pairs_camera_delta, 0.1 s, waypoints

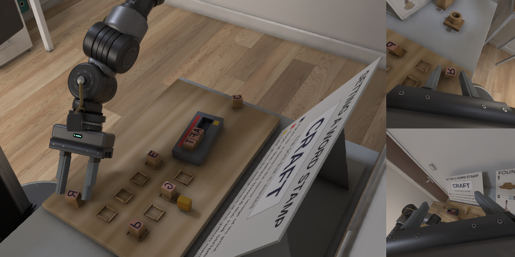R -257 -122 422, 93 10 34, 7 90 -43, 110. L -229 119 789, -18 98 1, -96 -18 21, 44. Camera 680, -3 -71 -70

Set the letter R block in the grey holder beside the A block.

R: position x=+1 y=+0 z=+0 rotation rx=+0.2 ry=+0.0 rz=-0.4 | L: position x=+0 y=+0 z=+1 rotation rx=+0.0 ry=+0.1 rz=-0.1 grip=-40
